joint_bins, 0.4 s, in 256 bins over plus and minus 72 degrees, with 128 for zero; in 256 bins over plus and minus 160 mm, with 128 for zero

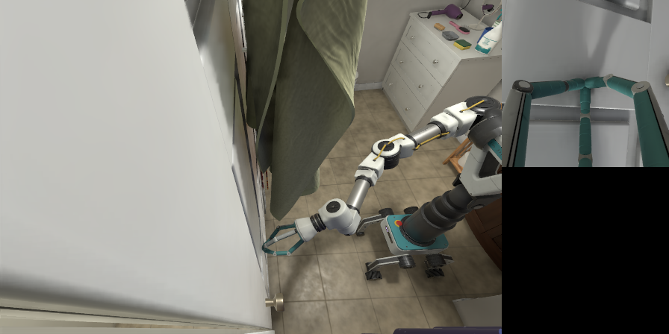R joints 83 -12 -82 44 18 -45 0, 927 232 149, 87 23 -43, -7 93 36, 0, tips 0 -7 197, 6 2 197, -4 2 196. Torso joints 276. Base. Camera 904 476 998, 6 -59 -81, -100 2 -9

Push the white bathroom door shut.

128 128 128 128 128 128 128 28 128 127 128 128 128 128 125 130 129 128 128 128 128
